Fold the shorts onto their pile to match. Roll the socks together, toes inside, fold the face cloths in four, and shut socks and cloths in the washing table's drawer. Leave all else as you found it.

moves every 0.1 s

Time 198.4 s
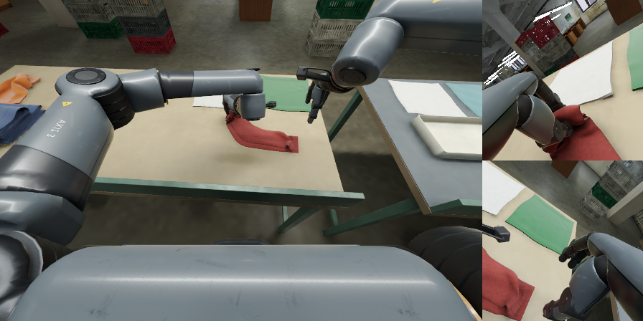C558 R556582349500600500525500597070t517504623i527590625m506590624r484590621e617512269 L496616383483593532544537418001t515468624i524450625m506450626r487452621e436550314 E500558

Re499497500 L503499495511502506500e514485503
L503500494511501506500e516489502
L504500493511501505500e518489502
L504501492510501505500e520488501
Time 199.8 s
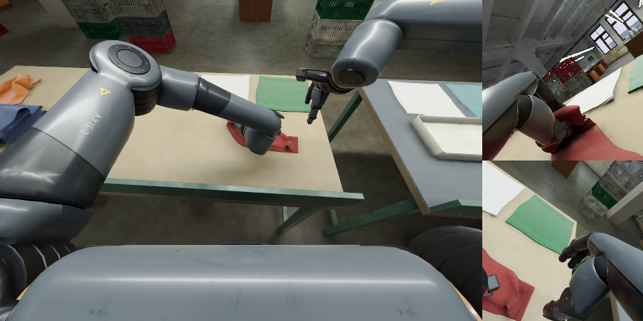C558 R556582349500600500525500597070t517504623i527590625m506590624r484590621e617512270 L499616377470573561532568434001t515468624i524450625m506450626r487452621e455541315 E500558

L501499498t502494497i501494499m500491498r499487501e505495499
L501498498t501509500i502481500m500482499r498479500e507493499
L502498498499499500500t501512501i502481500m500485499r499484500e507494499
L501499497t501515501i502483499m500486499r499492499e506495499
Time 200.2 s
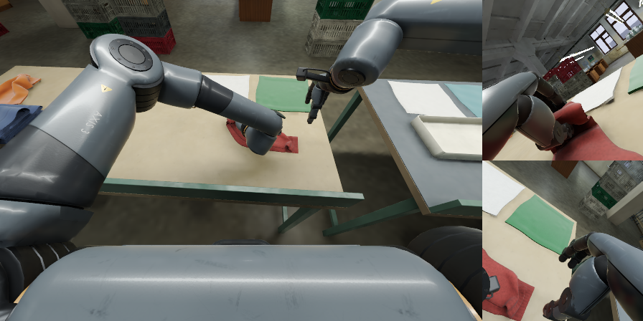C558 R556582349500600500525500597070t517504623i527590625m506590624r484590621e617512270 L499616377470574561532568434021t516472623i525434625m506434625r486434622e457539315 E500558

L501499498t501506500i501494499m500494499r500495499e507495499
L501498498500499499500t500501500i500499500m500498500e506492498
L501498498499499499500e506492498
L502499497498500499500e504492498
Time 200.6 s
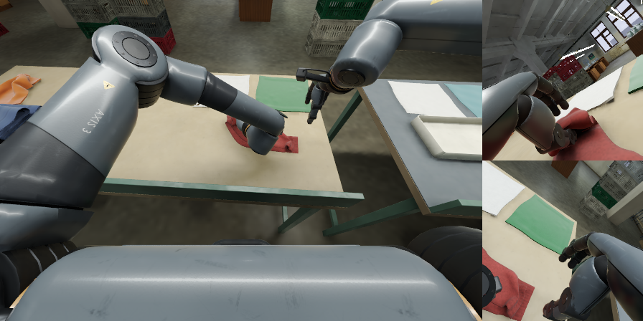C558 R556582349500600500525500597070t517504623i527590625m506590624r484590621e617512270 L500615376470574560533567434033t517478624i526428625m506429624r485429621e460535314 E500558

L503499495497500498500i500501500e503494499
L503500494495500498500e501493499
L502500494495500498500e501493499
L502500494495500498500e498493499
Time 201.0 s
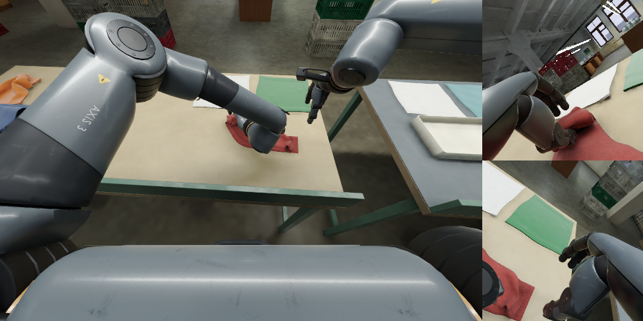C558 R556582349500600500525500597070t517504623i527590625m506590624r484590621e617512269 L501615373472579555535562430032t517478624i526429625m506429624r485429621e460532314 E500558

L503499494495500497500
L503499494494500497500
L503500494494500497500
L503500494495500497500
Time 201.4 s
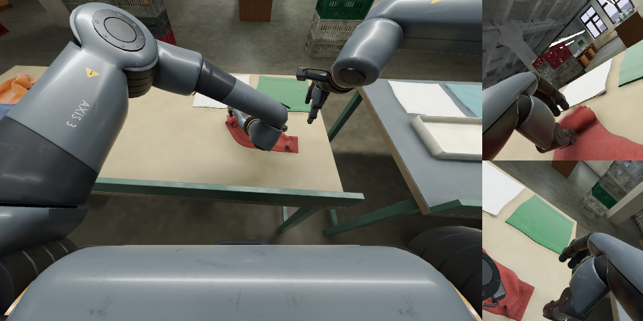C558 R556582349500600500525500597070t517504623i527590625m506590624r484590621e617512269 L502615370476584548538554425032t517478624i526429625m506429624r485429621e458530314 E500558

L503500494495500498500
L503500495495500498500
L502500495496500498500
hold
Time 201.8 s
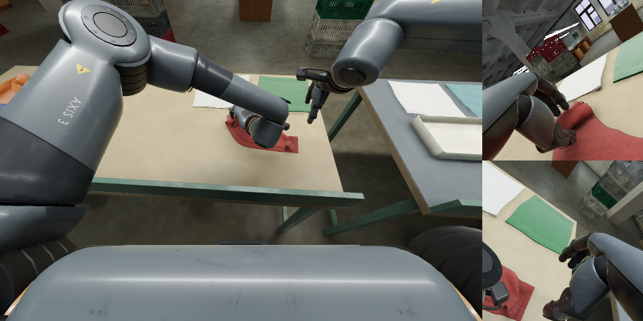C558 R556582349500600500525500597070t517504623i527590625m506590624r484590621e617512269 L504615368479588543539548421032t517478624i526429625m506429624r485429621e456529314 E500558

L500500499
hold
hold
L500495500498500499500t500505500i501495500m500494500r499494500
L500490501495500498500t500511500i501489500m500489500r499489500
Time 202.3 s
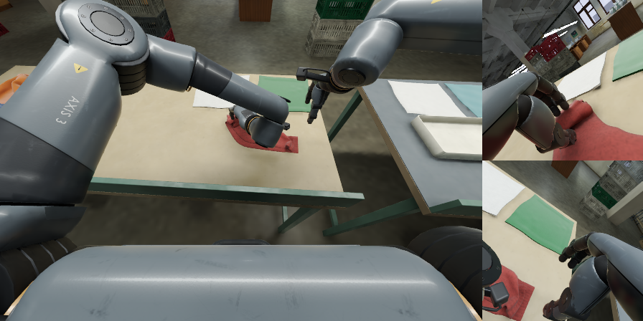C558 R556582349500600500525500597070t517504623i527590625m506590624r484590621e617512269 L504615367479589541540546421034t517478624i526428625m506428625r485428621e455528314 E500558

L500488501494500497500t500516500i501484500m500484500r499486501
L499489501494500497500t500517500i502484500m500484500r499484500
L499491501494500497500i501489500
L500492501494500496500m500494500
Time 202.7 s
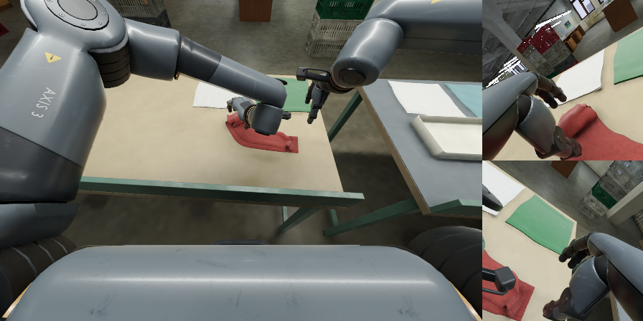C558 R556582349500600500525500597070t517504623i527590625m506590624r484590621e617512269 L504611368483592534541538417067t517495624i527411625m506411625r484411621e450525313 E500558

L499494501493500496500
L498495503493500497500
L498497504493500497500
L497497505493500496500
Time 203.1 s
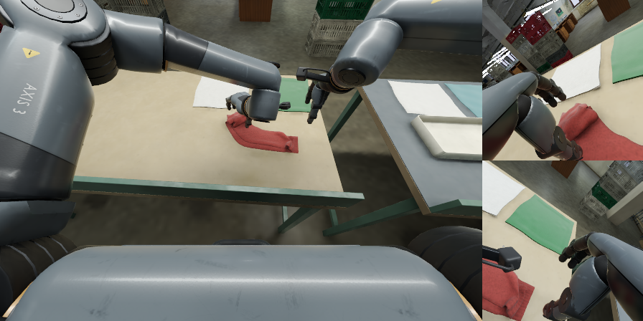C558 R556582349500600500525500597070t517504623i527590625m506590624r484590621e617512269 L504608368488597523543526414074t517499624i528408625m506407625r483408621e446524313 E500558

L496497506492500496500
L496497507492500496500
L495498508493500497500
L495498508494500497500
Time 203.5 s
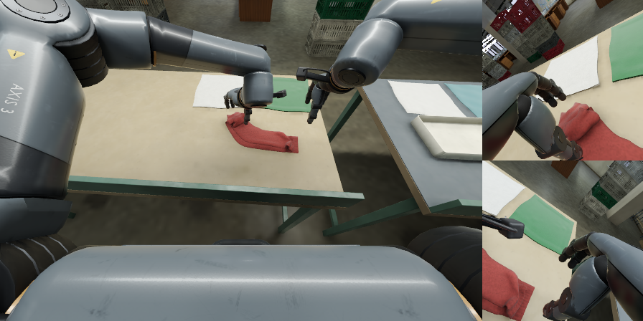C558 R556582349500600500525500597070t517504623i527590625m506590624r484590621e617512269 L502607371494599512544513411075t517499624i528408625m506407625r483408621e441525313 E500558

L495498509494500496500
L495499509494500496500
L495500508495500497500
L495499508496500498500
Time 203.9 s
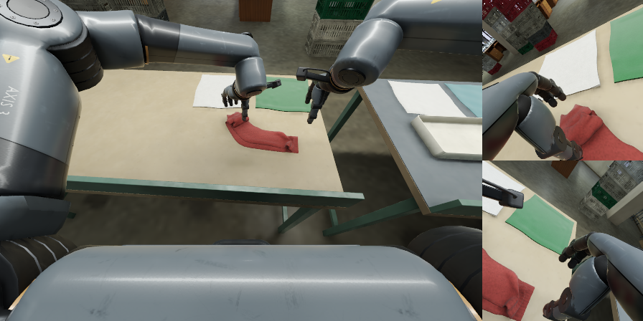C558 R556582349500600500525500597070t517504623i527590625m506590624r484590621e617512269 L500607375499600503545503411075t517499624i528408625m506407625r483408621e438527312 E500558

L497500505497500499500
L499500501
hold
hold
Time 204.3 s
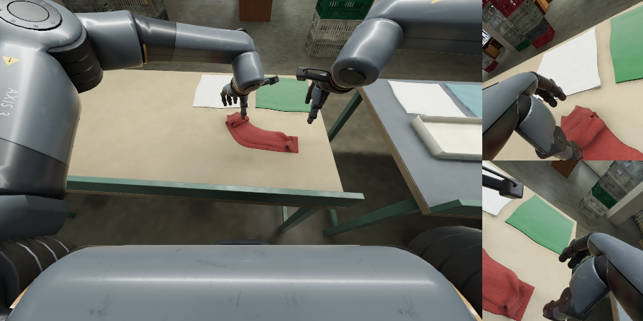C558 R556582349500600500525500597070t517504623i527590625m506590624r484590621e617512269 L500607376500600500545500411075t517499624i528408625m506407625r483408621e437527313 E500558

L499505505496499498500t500503500i500497500m500497500r500497500
L498511510492498496500t500504500i500496500m500496500r500496500
L497515511491498495500
L497516509491498495500r500498500
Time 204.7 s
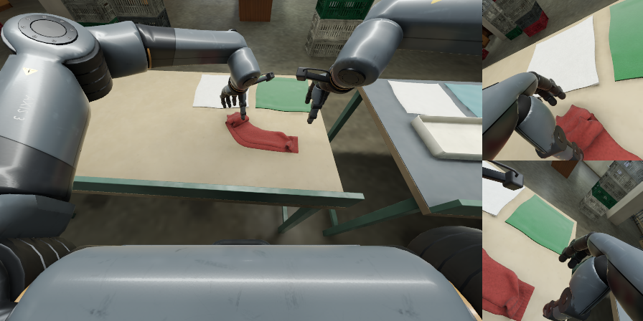C558 R556582349500600500525500597070t517504623i527590625m506590624r484590621e617512269 L499612379506599489547488413082t516503624i528404625m506404625r483404621e437532313 E500558

L499517505493499496500
L500516501496500497500
L501515498
L501514498
